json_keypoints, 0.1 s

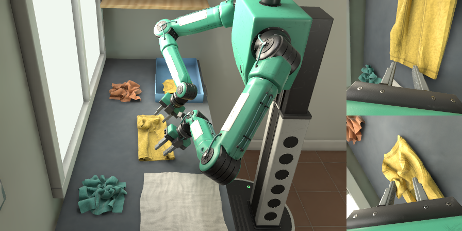R 447 -86 852, 54 -25 -81, -75 30 -59, 40. L 444 136 831, 67 -4 -74, -74 -5 -67, 38. Base. Camera 460 1300 1782, -4 -83 -55, -100 3 3
{"right": {"points": [383.1, -56.1, 949.1, 469.7, -94.8, 869.7, 425.0, -77.1, 834.6]}, "left": {"points": [363.2, 140.7, 920.5, 421.8, 134.2, 812.0, 465.2, 137.2, 851.0]}, "base": [0.0, 0.0, 0.000]}

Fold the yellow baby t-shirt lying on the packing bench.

{"right": {"points": [391.6, -58.9, 963.7, 475.5, -96.3, 879.0, 420.2, -74.2, 843.0]}, "left": {"points": [362.0, 141.1, 933.4, 413.2, 135.4, 821.1, 459.1, 138.6, 857.1]}, "base": [0.1, 0.0, 0.000]}
